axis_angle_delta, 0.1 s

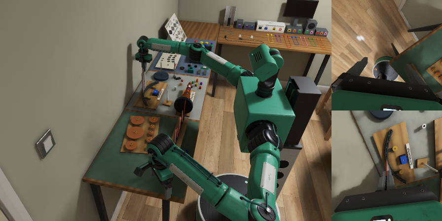R 739 -566 206, 0 0 -100, -96 28 0, 3. L 499 456 284, 0 0 -100, 55 -84 0, 110. Base. Camera 424 1045 1116, 8 -78 -62, -99 -10 1

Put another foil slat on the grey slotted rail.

right position: 0.0 0.0 -0.2; gripper: 0.1
left position: 0.0 0.0 0.0
base: 0.0 0.0 0.0
